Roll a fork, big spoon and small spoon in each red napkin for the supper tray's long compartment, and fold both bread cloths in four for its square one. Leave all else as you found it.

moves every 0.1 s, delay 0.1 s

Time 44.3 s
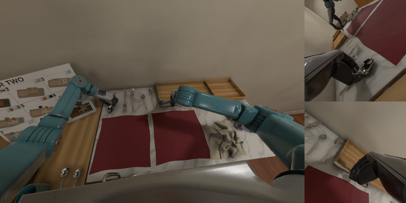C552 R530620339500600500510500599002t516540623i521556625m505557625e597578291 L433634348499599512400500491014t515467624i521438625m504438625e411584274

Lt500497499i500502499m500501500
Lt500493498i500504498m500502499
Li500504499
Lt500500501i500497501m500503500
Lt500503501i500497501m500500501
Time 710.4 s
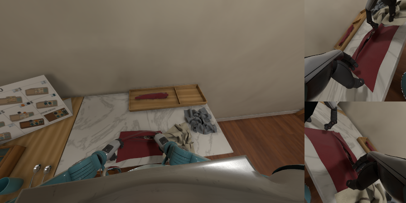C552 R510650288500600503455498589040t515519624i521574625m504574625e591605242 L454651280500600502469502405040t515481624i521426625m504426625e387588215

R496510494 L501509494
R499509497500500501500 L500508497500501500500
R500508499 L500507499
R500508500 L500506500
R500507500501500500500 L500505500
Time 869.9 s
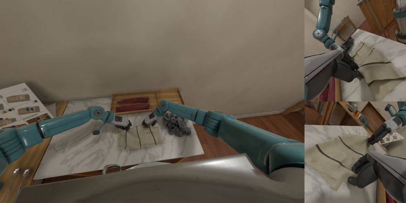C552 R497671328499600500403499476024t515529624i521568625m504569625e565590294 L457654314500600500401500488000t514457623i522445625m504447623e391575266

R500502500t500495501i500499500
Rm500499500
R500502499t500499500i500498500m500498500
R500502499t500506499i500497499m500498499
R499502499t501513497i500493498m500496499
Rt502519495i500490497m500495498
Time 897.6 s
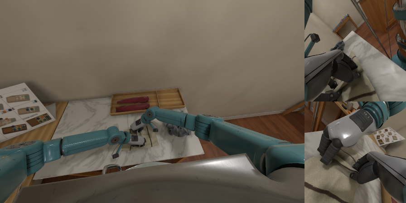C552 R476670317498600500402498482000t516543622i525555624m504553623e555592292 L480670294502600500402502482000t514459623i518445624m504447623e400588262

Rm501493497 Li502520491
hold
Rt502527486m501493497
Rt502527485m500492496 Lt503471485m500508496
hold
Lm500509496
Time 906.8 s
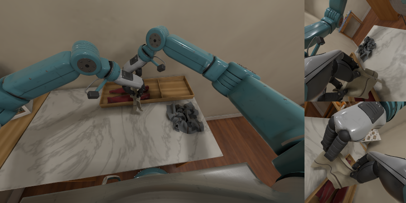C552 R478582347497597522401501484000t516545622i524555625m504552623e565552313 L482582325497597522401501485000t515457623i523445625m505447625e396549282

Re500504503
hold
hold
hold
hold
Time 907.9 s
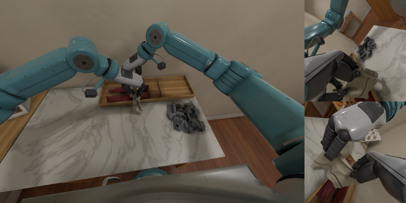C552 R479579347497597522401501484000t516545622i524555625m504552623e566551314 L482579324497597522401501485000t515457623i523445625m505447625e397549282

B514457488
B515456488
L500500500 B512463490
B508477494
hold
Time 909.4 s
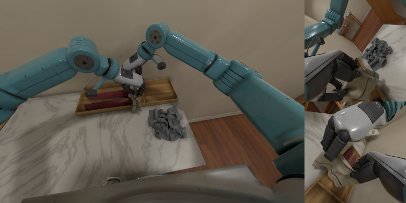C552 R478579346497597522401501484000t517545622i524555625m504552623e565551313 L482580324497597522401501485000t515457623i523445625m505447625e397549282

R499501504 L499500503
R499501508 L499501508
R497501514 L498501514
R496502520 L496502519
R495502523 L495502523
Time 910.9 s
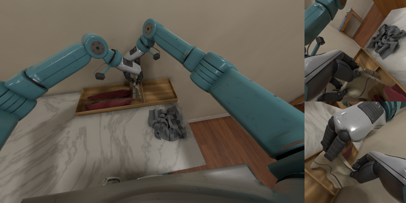C552 R474585370496597522401500483000t516545622i524555625m504552623e544545312 L478585347496597522401500483000t515457623i523445625m505447625e405551287

R510510502 L511510501
R515507502 L515506502
R519504503 L518503502
R520503503 L521502502
R520502503 L521502503e515497507
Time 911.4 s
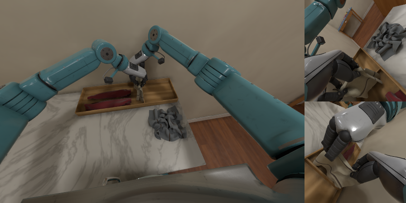C552 R481590371496597522401500483000t516545622i524556625m504552623e549549313 L484590348496597522401500483000t515457623i523445625m505447625e410553289

R520502504 L521502503
R520502504 L521502503
R520504503 L520504503
R520506503 L519506503
R518509503e513502500 L518508502
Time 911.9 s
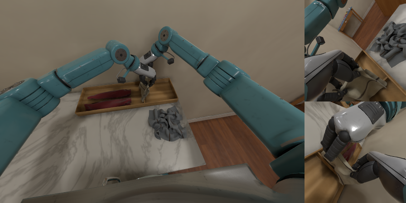C552 R491591373496597522401500483000t516545622i524555625m504552623e558552313 L495591350496598522401500483000t515457623i523445625m505447625e419552293

R516511503 L518510502
R516512503 L517512502
R516513503 L516513502
R516513503 L516513502
R515513503 L516513502
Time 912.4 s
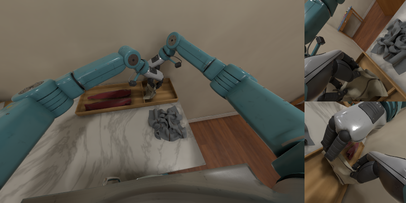C552 R500597375496597522401500483000t516545622i524555625m504552623e564554312 L504597352496598522401500483000t515457623i523445625m505447625e427555294

R515513503 L515513502
R513513502 L514513502
R512513502 L513513501
R511514502 L512513501
R511513502 L511513502
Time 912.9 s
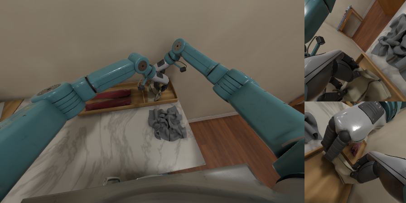C552 R508604376496597522401500483000t516545622i524556625m504552623e567558311 L511604353496598522401500483000t515457623i523445625m505447625e435558295

R510513502 L511513501
R510513502 L510512501
R509512502 L510512501e510499501
R509510502 L509510501e509496502
R508509502 L509508501e509496501
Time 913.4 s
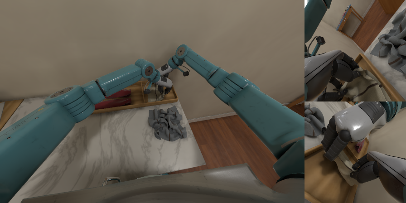C552 R513611377496597522401500483000t516545622i524556625m504552623e569561310 L517611354496597522401500483000t515457623i523445625m505447625e442559295

R507508501 L508508501e509498500
R506508501 L507508500e508499500
R507508501 L507507500e508499500
R506507501 L506506501e508498500
R505505501 L505505501
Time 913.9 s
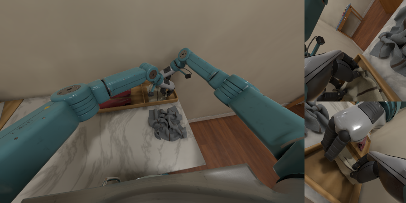C552 R517615377496597522401500483000t517545622i524556625m504552623e570562310 L521615355496597522401500483000t515457623i523445625m505447625e446558295

R503503501 L503503501
hold
L501500499
hold
hold
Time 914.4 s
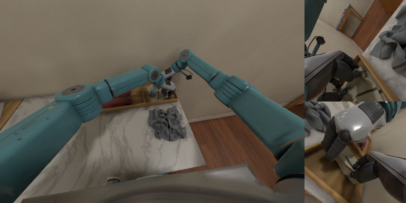C552 R518616378496597522401500483000t517545622i524556625m504552623e570562309 L522616355496597522401500483000t515457623i523445625m505447625e448558295

R500501501 L500500500
R501502501 L501501500
R501503501 L502503500
R502505501 L503504500
R503506501 L503506501
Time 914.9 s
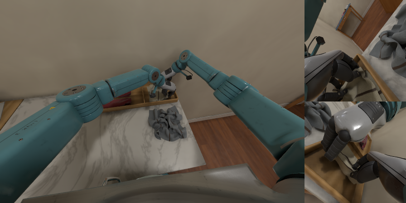C552 R519617378496597522401500483000t517545622i524556625m504552623e569562309 L523617355496597522401500483000t515457623i523445625m505447625e449559294

R503506501 L503507501
R503507500 L504506500
R502506500 L503505500
R502504501 L502504501
L501502501
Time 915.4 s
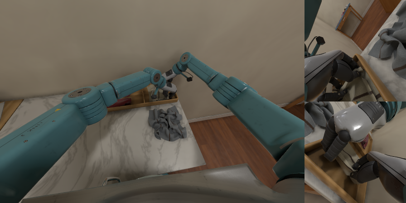C552 R520620378496597522401500483000t517545622i524555625m504552623e569563309 L524620355496597522401500483000t515457623i523445625m505447625e452560294

hold
hold
Rt503525487i496480490m500493497 Lt504473486i496519491m500509495
Rt501513495i496487495m500497499 Lt502485494i497512496m499505498
Rt499497501i498499499m500504501 Lt500502500i498500499m499497500
R500500500t500491502i500502500m501507502 L500499500t500507501i497496500m500495500
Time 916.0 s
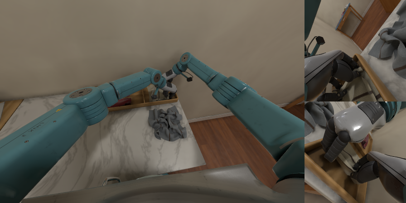C552 R520620378496597522401500483000t516544623i521556626m504552624e569563309 L524621356496597522401500483000t515458623i523446625m504446625e453560293

Rt499488502i500504500m501509502 Lt501510501i498494500m500493500
R500499500t500488501i500505500m500508501 L500498500t501511502i499493501m500494501
Rt500494500m500504500 L500498500t500507501m500495501
R500498500t500496500i500504500m500503500 Lt500504500i500496500
R500498500t500497500i500504500m500503500 L500499501t500503500i500496500m500496500
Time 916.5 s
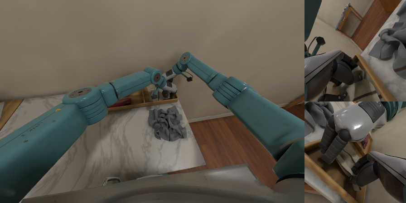C552 R520620378496597522401500483016t515531624i521561625m504562625e569563309 L524620355496597522401500483016t515469625i521438626m504438625e453560294

R500497500t500497500i500504500m500504500 L500498500t500503500
R500495500t500496500i500504500m500504500 L500495500t500503500i500497500m500496500
R500492499 L499492499
R500489499i500502500m500502500 L499489499t500502500i500498500m500498500
R500488499 L499488499
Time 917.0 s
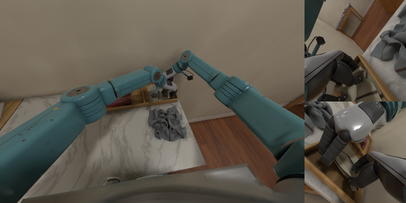C552 R520617378496597523401500483025t515527624i521567625m504567626e570563309 L524617355496597522401500483025t515473625i521434625m504433626e452559294

R499486498t500498500i500501500m500501500 L499486499t500502500i500498500m500499500
R498485497i500501500 L499485497m500499500
R498484496t500498500i500502500m500501500 L498484494t500502500i500498500m500498500
R497483494 L496483492
R496481492t500499500m500502500e511493500 L496482490t500502500
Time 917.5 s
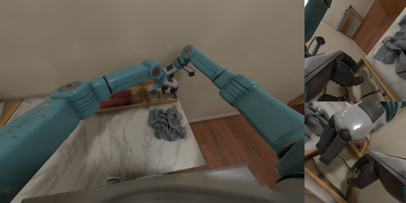C552 R520609376496597523401500483029t515525624i521569625m504568626e574561309 L523609353496597522401500483029t515475625i521431626m504431626e447556295

R496481491t500499500i500501500e512492500 L496481490i500499500m500499500
R496484492t500499500 L497483491
R497488495 L498488493e491491502
R498492497 L498493496
L499497498
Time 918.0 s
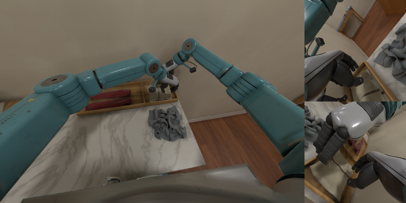C552 R518601373496597523401500483031t515524624i521570625m504570626e579558309 L522601349496597522401500483032t515476625i521430626m504430626e440551297

hold
hold
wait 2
B499500500
B490500502
B475498504
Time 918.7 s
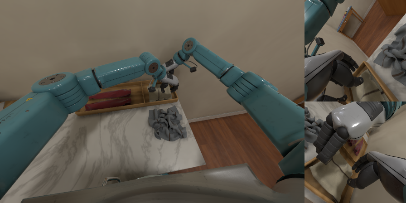C552 R518601372496597522401500483031t515524624i521570625m504570626e579558309 L522601348496597522401500483032t515476625i521430626m504430626e440550297

B461496507
B455496508
B458496507
B470497505
B487499503
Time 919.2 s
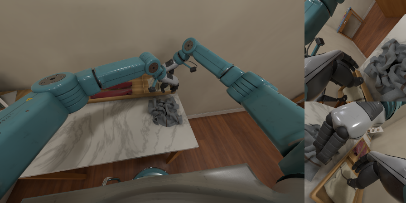C552 R518600373496597523401500483031t515524624i521570625m504570626e579558311 L522601349496597522401500483032t515476625i521430626m504430626e440550300

hold
L499501503
hold
hold
hold
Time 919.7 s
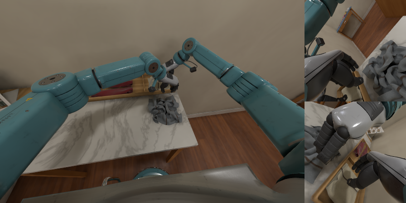C552 R518601372496597522401500483031t515524624i521570625m504570626e579558309 L522601349496597522401500483032t515476625i521430626m504430626e440550297

hold
R502500499500501500500t500499500i500501500m500501500 L497500499500499500500i500499500m500499500
R505500497499503500500t500498500i500502500m500502500 L494500497499497499500t500502500i500498500m500498500
R510500494498506501500 L489501494498494498500
R513500492497509502500t500498500i500502500m500502500 L484502492498492498500
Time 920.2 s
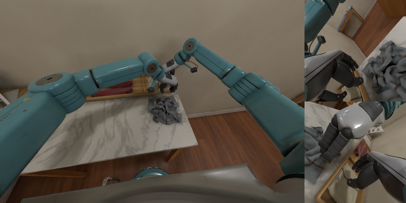C552 R519601372497598522401500486034t515523624i521571625m504572626e581559309 L520601348497598521402501480034t515477625i521429626m504429626e438550297

R518500490497512502500t501497500i500502500m500502500 L478502490498490498500t501503500i500498500m500498500
R520500488496513501500 L476502489497488497500
R520500487496513501500t500496500i500503500m500503500 L476502489496487497500t500504500i500496500m500496500
R519501487496514502500t500498500 L477502489496487497500t500502500i500498500m500498500
R516502487496515502500t500497500i500503500m500503500 L481502491497486498500t500503500i500497500m500497500
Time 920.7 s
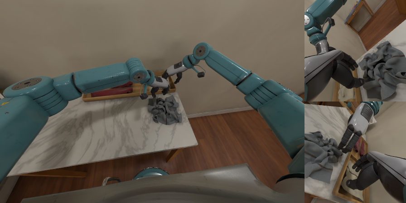C552 R529601366498599516400497509041t515519624i521575626m504575626e594561303 L508602342498599516408504460041t515481625i521425626m504425626e424552294

R513502487497515502500 L485502492497485498500
R508503486497517501500t500498500 L490503494497484498500t500502500i500498500e491502496
R505503484497518501500t500498500i500501500m500501500 L493503495497483498500t500502500m500499500e495502498
R503503484497518501500 L495503496498482499500
R503504484497518501500i500501500 L495503496498482499500i500499500m500499500
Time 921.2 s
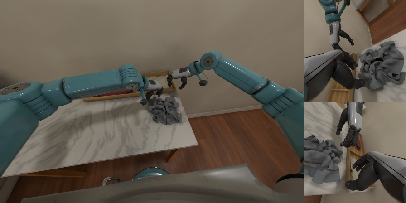C552 R534602358500599511408496539046t515516624i522577626m504577626e605562295 L502603338498599510424505435046t515484625i521423626m504423626e417554292

R503503484497518501500 L496502497497482499500
R503504483497519501500t500499500i500501500m500501500 L496502496497482498500t500501500m500499500
R503504484497519501500 L496503496498483498500
R503504484497518501500i500501500e508499492 L496503496498483499500i500499500
R503503484497518501500 L496503496497482499500
